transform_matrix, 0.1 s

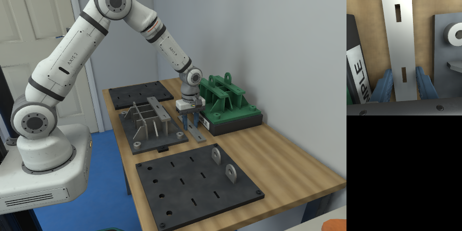R 578 130 0, 0 0 -100, -99 -14 0, 36. Base. Camera 337 -709 527, 17 86 -48, 98 -22 -3
matrix: 0.139 -0.990 0.001 0.578 -0.990 -0.139 0.002 0.130 -0.002 -0.001 -1.000 0.000; gripper: 0.036
base: 0.000 0.000 0.000

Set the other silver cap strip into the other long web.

matrix: 0.140 -0.990 0.001 0.578 -0.990 -0.140 0.002 0.130 -0.002 -0.002 -1.000 0.003; gripper: 0.026
